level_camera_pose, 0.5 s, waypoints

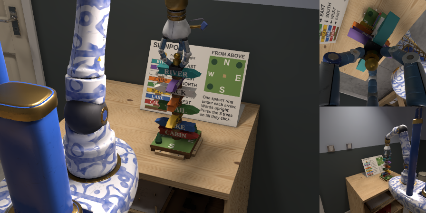R 48 561 1252, 1 100 3, -36 3 -93, 35, tips 0 -26 146, 22 12 146, -22 13 146. Base. Camera 1666, -1 51 86, 100 2 0
R512640563501600503464503407035t500500500i500500500m500500500 B500500500

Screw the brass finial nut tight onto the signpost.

R512640563500600501549501413036
